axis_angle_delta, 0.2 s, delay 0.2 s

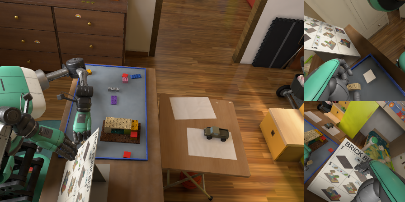R 423 -206 1032, 0 0 -100, 100 0 0, 96, tips 15 -12 123, 21 106 124, 4 106 125, -13 107 122, -28 104 102. L 452 -1 830, 0 0 -100, 3 100 0, 26, tips 16 -18 107, 16 -75 108, 6 -43 74, -10 -40 66, -21 -40 59. Base. Camera 648 -717 1821, 10 70 -71, 99 -3 11

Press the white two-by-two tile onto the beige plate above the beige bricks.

right position: 0.0 0.0 0.0
left position: -3.1 -1.4 -2.7; rotation: -0.65 0.76 -0.06 0.3; thumb: 0.0 0.0 0.0; index: 0.0 0.1 0.0; middle: 0.0 0.0 -0.1; ring: 0.0 0.0 -0.1; little: 0.0 0.0 0.0
base: 0.0 0.0 0.0
